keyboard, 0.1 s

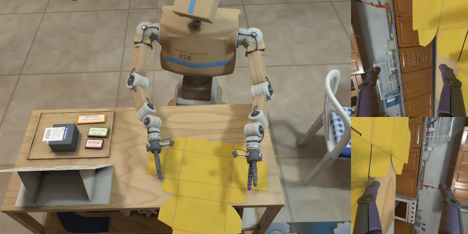R -119 1233 598, 15 24 -96, 4 -97 -24, 126, tips 0 -75 146, 0 74 147. L 269 1215 527, -12 29 -95, 4 96 29, 126, tips 0 75 146, 0 -74 147. Base. Camera 2163, -3 81 59, 100 4 0

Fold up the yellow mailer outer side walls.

R> f5 L> f10 s1
